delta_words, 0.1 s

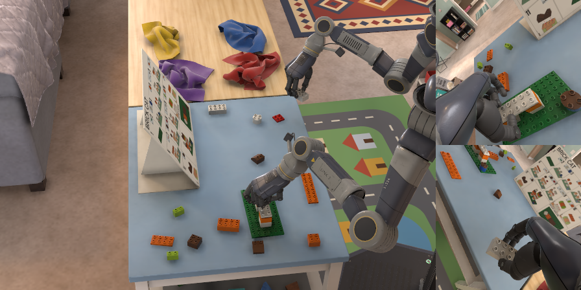R 266 1267 1698, 0 100 0, -77 0 -63, 25, tips 14 26 124, 23 66 125, 6 67 125, -10 43 56, -22 42 51. L 119 1315 1221, 0 100 0, 99 -1 15, 22, tips 17 -21 106, 17 -73 107, 7 -44 72, -10 -40 62, -21 -40 58. Base. Camera 2138, -1 66 75, 100 1 0

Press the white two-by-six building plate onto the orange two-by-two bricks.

R right 0 tipaway 0 close 15t504535485i497481493m499483493r500499500l501499500 L right 0 close 17t501488500i501512500m500500502r500500504l500500501 B500500500
